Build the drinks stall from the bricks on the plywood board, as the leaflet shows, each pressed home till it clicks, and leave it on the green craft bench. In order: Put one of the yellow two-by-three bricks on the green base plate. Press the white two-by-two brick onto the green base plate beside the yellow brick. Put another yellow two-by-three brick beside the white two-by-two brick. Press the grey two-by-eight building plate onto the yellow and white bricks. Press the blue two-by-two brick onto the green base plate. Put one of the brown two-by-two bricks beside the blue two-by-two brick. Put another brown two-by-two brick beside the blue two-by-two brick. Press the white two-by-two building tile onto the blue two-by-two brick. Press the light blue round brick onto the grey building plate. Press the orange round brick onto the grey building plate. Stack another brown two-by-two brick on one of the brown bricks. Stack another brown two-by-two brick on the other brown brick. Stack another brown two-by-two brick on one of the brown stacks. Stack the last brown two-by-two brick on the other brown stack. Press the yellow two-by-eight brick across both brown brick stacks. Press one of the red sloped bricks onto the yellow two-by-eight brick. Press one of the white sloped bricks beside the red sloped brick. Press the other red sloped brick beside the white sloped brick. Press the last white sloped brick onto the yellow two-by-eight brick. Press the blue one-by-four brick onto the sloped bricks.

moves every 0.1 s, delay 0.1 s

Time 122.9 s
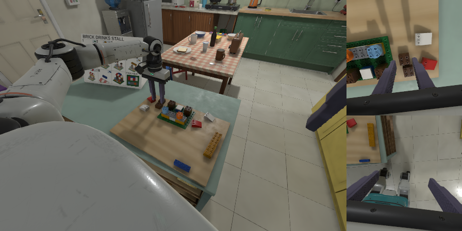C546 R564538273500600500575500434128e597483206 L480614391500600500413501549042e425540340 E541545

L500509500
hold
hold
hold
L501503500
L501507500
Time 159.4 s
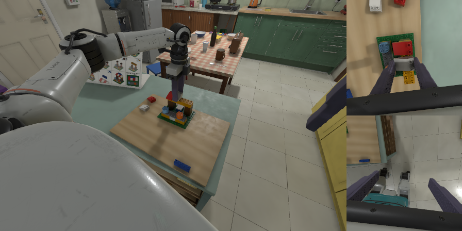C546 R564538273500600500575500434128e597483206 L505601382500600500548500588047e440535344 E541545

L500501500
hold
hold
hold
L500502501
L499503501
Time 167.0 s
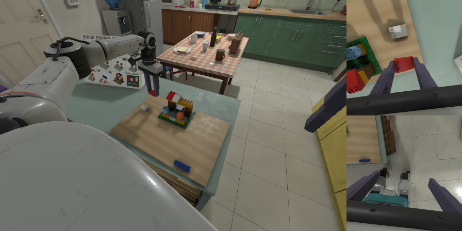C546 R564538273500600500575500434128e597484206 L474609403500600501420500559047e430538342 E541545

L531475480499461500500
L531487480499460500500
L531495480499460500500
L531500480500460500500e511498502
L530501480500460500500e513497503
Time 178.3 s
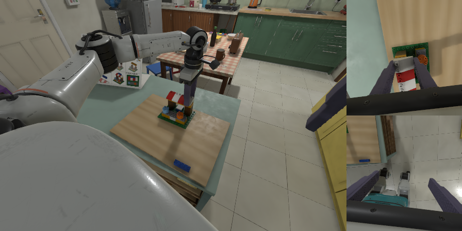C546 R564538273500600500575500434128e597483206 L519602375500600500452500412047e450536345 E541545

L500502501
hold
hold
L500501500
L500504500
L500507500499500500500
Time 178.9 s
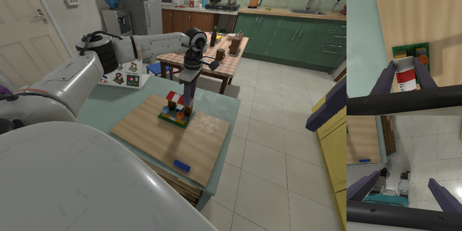C546 R564538273500600500575500434128e597483206 L518603375500600500452500412047e450536345 E541545

L500509500
L500512500499500501500
hold
hold
L500505500
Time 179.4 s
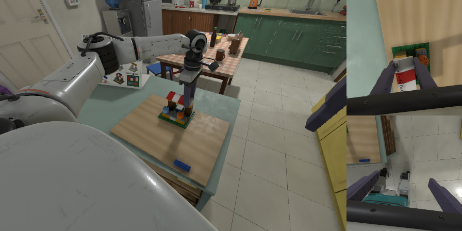C545 R564538273500600500575500434128e597484206 L519604376500600500452500412047e451537345 E541545

L500501500
hold
hold
hold
L500500500500500500510
L500500500500500500508
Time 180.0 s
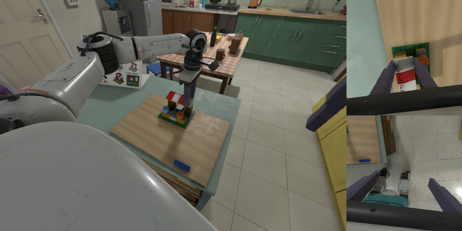C546 R564538273500600500575500434128e597483206 L518604375500600499452499412047e450537345 E541545

hold
hold
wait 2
L500499500
L500496500
L500491500
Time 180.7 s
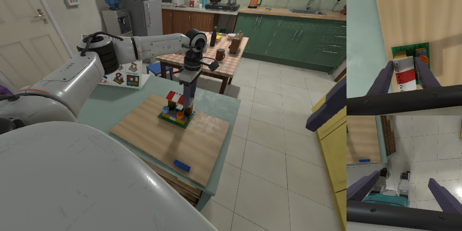C546 R564538273500600500575500434128e597483206 L518604375500600499452499412055e450537345 E541545

L500486500
L500484499
L500486499
L499490497500504500500
L498495493500510500500
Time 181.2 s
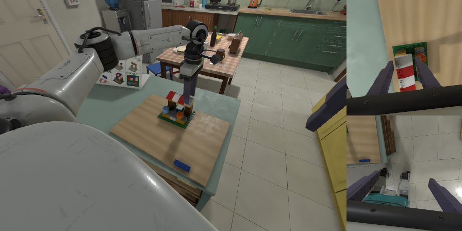C546 R564538273500600500575500434128e597483206 L519597375500600499452499412055e450534345 E541545

L498499486500519500500
L497500477500530500500e488496499
L496500471500538500500
L495500468500542500500
L495501467500543500500
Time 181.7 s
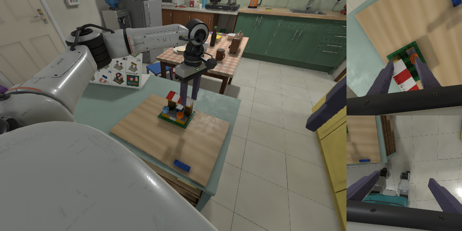C546 R564538273500600500575500434128e597483206 L517596366500600500419500441055e445533344 E541545

L495500467500543500500
L495500467499543501500
L495500467499543501500
L495501467499543500500
L495501467499543500500
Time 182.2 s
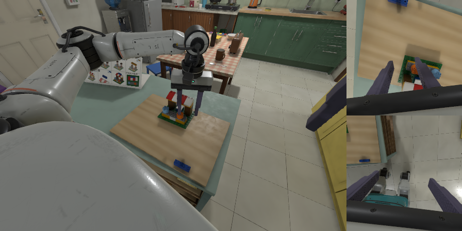C546 R564538273500600500575500434128e597483206 L514596348500600501402500519055e440534344 E541545

L495504467499544500500e498498499
L495509468499544500500e497501500
Re501499501 L495513468500543500500e500505500
L495518467500543500500
L495520467499543500500
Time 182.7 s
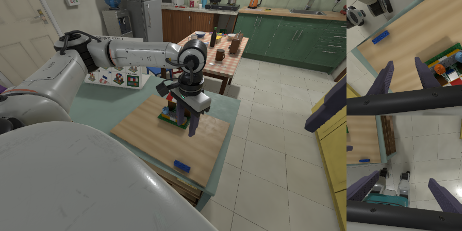C546 R564538273500600500575500434128e597484206 L512600330500600501448500585055e438535343 E541545

L495520467499543501500
L495520468500542500500
L496520469499540500500
L496520474499534500500e508506501
L497519482500524500500
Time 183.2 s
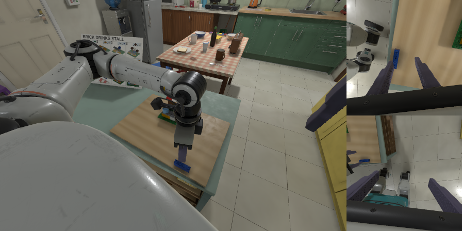C546 R564538273500600500575500434128e597484206 L509611312500600500525500597055e441540344 E541545

L499514490500514500500
L500509496
L500505499499501500500
L500502500
hold
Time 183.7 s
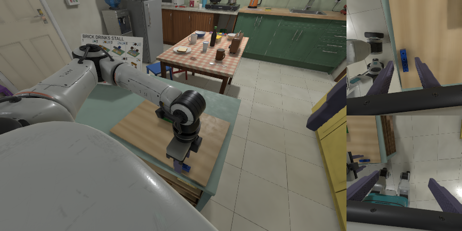C546 R564538273500600500575500434128e597484206 L508617306500600500548500588055e444542344 E541545

hold
L500504500
L500508500
L500510500
L500511500
L500509500
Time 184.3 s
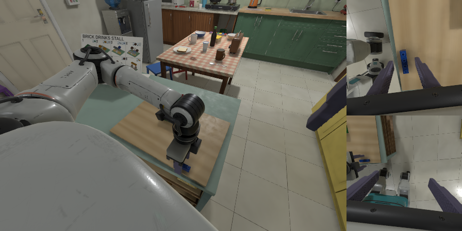C546 R564538273500600500575500434128e597484206 L508620306500600500548500588055e444544344 E541545

L500506500
hold
hold
hold
L500500500500501500460
L500500500500501500460
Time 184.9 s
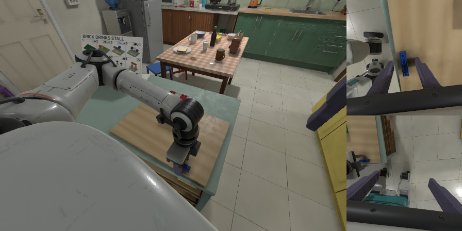C546 R564538273500600500575500434128e597484206 L508623307500600500548500588055e444545344 E541545

L500500500500500500460
hold
hold
L500500500500500500464
hold
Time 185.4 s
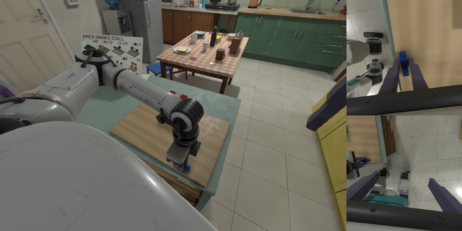C546 R564538273500600500575500434128e597484206 L508623307500600500549500587016e444545344 E541545

hold
hold
hold
L500498501
L500494502
L500486509
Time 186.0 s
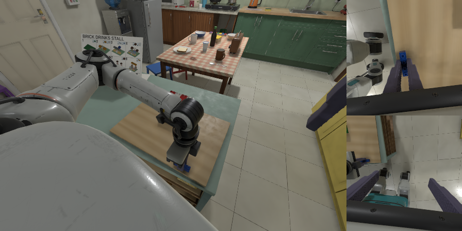C546 R564538273500600500575500434128e597484206 L508622307500600500549500587015e444545344 E541545

L500477520
L501470535
L501466549
L501464558
L501464561
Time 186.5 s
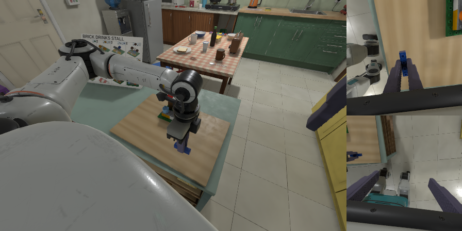C546 R564538273500600500575500434128e597484206 L509609321500600500549500587015e437539343 E541545

L501466562e497486499
L502470562e502485500
L502479562e509492502
L501490562e514498503
L501499560e517498503
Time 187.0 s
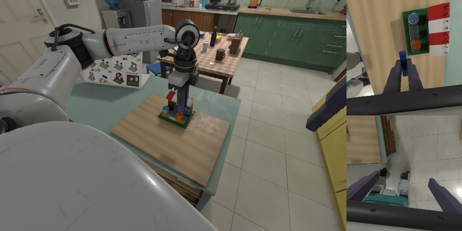C546 R564539273500600500575500434128e597484206 L509593358500600498549501587015e437533343 E541545

L501504558
L502506549
L501508535
L500507520
L500505508
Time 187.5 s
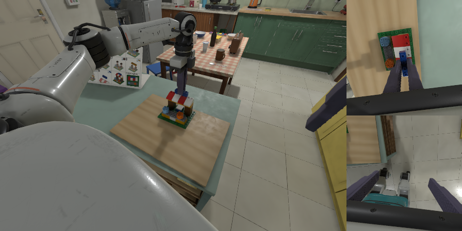C546 R564538273500600500575500434128e597484206 L510594382500600499549501587015e445533344 E541545

hold
L501501500
hold
hold
hold
L501503500
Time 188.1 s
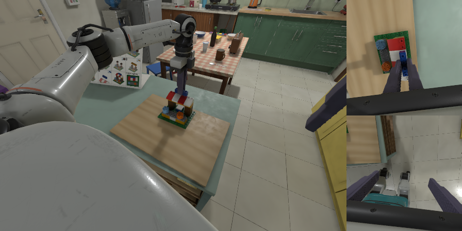C546 R564538273500600500575500434128e597484206 L510595384500600500549500587015e446533344 E541545

L501506500
L500505501
L500502501
hold
L499501500
L499504500
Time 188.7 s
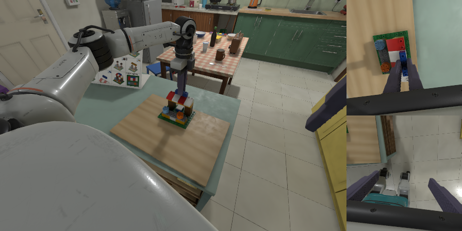C546 R564538273500600500575500434128e597484206 L510597385500600500549500587015e447534345 E541545

L500507500
L500510500
L500512500
hold
hold
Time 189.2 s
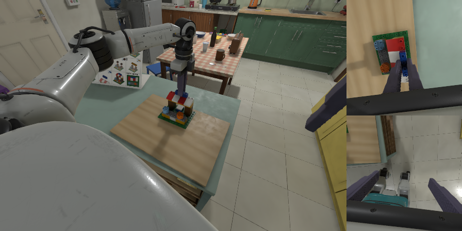C546 R564538273500600500575500434128e597484206 L510598385500600500549500587015e447534345 E541545

L499505500
L499502500
L500501500
hold
hold
